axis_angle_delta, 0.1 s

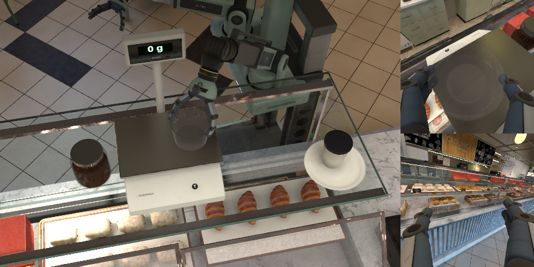R 658 -201 1251, 62 78 -7, 78 -59 21, 126, tips 0 -75 146, 12 74 147, -12 74 147. L 514 638 1494, 47 48 -74, 71 -71 0, 115, tips 0 68 146, 12 -66 147, -12 -62 147. Camera 765 1555 2711, -17 -57 -80, -96 29 0

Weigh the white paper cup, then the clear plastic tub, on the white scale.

right position: 0.0 0.0 0.0
left position: 0.2 -0.1 -0.7; rotation: -0.05 -0.70 -0.72 0.1; gripper: 10.0; thumb: 0.0 -0.6 0.2; index: 0.0 0.7 0.2; middle: 0.0 0.6 0.1
